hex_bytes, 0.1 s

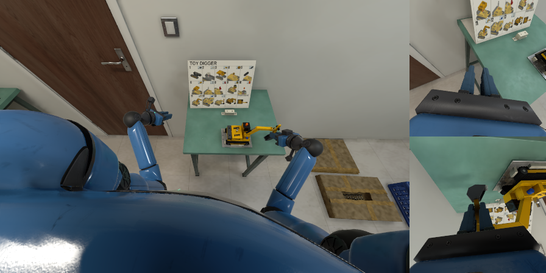R 383 654 385, -19 70 69, -97 -2 -25, 13. L -212 623 496, 45 64 62, 81 0 -58, 18. Base. Camera 761, 0 87 49, 100 0 0

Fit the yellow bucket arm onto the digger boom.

7F980D810800800800EC6800800800800800800CE2800800800
